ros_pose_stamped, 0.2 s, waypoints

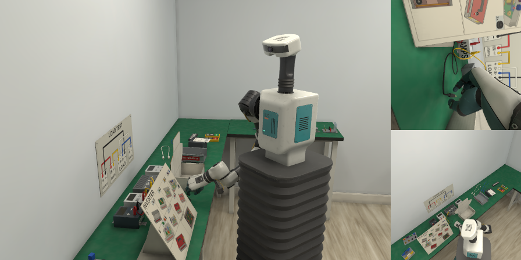R 201 -406 44, -12 -58 -81, 96 -26 5, 9, tips 15 30 124, 15 64 126, 6 44 74, -10 40 66, -21 39 59. Base. Camera 1105 1036 920, -52 -80 -30, -84 54 -1
pose: {position: {x: 0.2014, y: -0.4064, z: 0.0441}, orientation: {x: 0.760, y: 0.570, z: -0.232, w: 0.208}}
gripper: {position: 0.0091}
thumb: {thumb_x: 0.0151, thumb_y: 0.0298, thumb_z: 0.1241}
index: {index_x: 0.0155, index_y: 0.0639, index_z: 0.1256}
middle: {middle_x: 0.0061, middle_y: 0.0439, middle_z: 0.0743}
ring: {ring_x: -0.0098, ring_y: 0.0402, ring_z: 0.0661}
little: {little_x: -0.0212, little_y: 0.0392, little_z: 0.0593}
base: {forward: 0.0000, left: 0.0000, turn_left: 0.000}

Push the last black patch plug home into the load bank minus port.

pose: {position: {x: 0.2066, y: -0.4235, z: 0.0780}, orientation: {x: 0.710, y: 0.604, z: -0.234, w: 0.276}}
gripper: {position: 0.0094}
thumb: {thumb_x: 0.0146, thumb_y: 0.0290, thumb_z: 0.1238}
index: {index_x: 0.0148, index_y: 0.0643, index_z: 0.1246}
middle: {middle_x: 0.0061, middle_y: 0.0439, middle_z: 0.0744}
ring: {ring_x: -0.0099, ring_y: 0.0402, ring_z: 0.0661}
little: {little_x: -0.0212, little_y: 0.0388, little_z: 0.0587}
base: {forward: 0.0001, left: 0.0001, turn_left: 0.000}
